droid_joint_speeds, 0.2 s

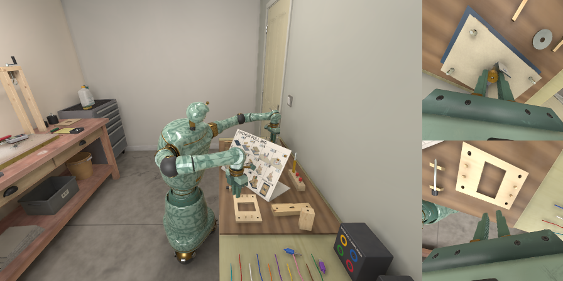R joints 134 39 -107 88 -107 112 -56, 586 -231 131, 0 0 -100, 91 -41 0, 17. L joints 117 76 -88 77 -135 127 6, 517 557 83, 0 0 -100, -76 65 0, 21. Torso joints 161. Base. Camera 928 -914 765, -52 75 -41, 83 55 -5

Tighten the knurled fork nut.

[0.00, 0.00, 0.00, 0.00, 0.00, 0.00, 0.00, 0.85, 0.35, 0.00, -0.45, 0.01, 0.20, -0.15, -2.10, 1.00, 0.000, 0.000, 0.000, 0.00]
